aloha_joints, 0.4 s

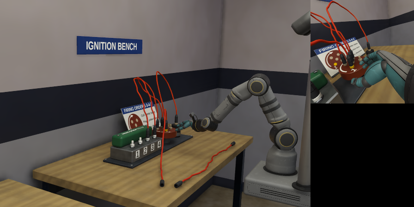R joints -27 22 -24 121 44 -37 48, 602 -32 122, 87 21 -45, 29 -95 12, 42, tips 13 13 105, 18 67 105, 3 67 105. Torso joints 525. Base. Camera -188 1631 556, 48 -86 -16, -87 -50 3
[-0.463, 0.379, -0.419, 2.108, 0.776, -0.641, 0.830, 0.52, 0.013, 0.013, 0.105, 0.018, 0.067, 0.105, 0.003, 0.067, 0.105, 0.525, 0.000, 0.000, 0.000]

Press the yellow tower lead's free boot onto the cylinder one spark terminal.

[-0.620, 0.251, -0.358, 2.268, 0.791, -0.659, 0.572, 0.52, 0.012, 0.012, 0.105, 0.018, 0.067, 0.105, 0.003, 0.066, 0.105, 0.525, 0.000, 0.000, 0.000]
